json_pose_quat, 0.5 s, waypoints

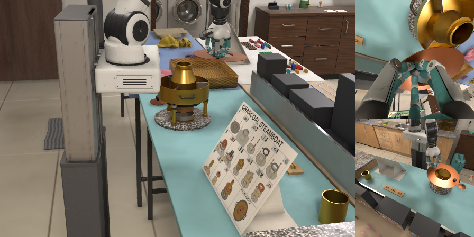R 427 442 347, 5 27 -96, 26 93 27, 18, tips 0 -14 145, 14 -4 146, 10 14 147, -11 15 147, -16 -4 146. Base. Camera 136 -1436 847, 6 92 -39, 100 -6 2
{"arm": {"position": [0.427, 0.442, 0.347], "rotation": [0.006, 0.132, 0.982, 0.136], "gripper": 0.018, "thumb": [0.000, -0.014, 0.145], "index": [0.014, -0.004, 0.146], "middle": [0.010, 0.014, 0.147], "ring": [-0.011, 0.015, 0.147], "little": [-0.016, -0.004, 0.146]}, "base": [0.000, 0.000, 0.000]}

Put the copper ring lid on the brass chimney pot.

{"arm": {"position": [0.312, 0.434, 0.384], "rotation": [0.000, 0.002, 0.988, 0.157], "gripper": 0.021, "thumb": [0.000, 0.011, 0.127], "index": [-0.018, 0.006, 0.119], "middle": [-0.014, -0.018, 0.114], "ring": [0.014, -0.019, 0.113], "little": [0.018, 0.006, 0.118]}}
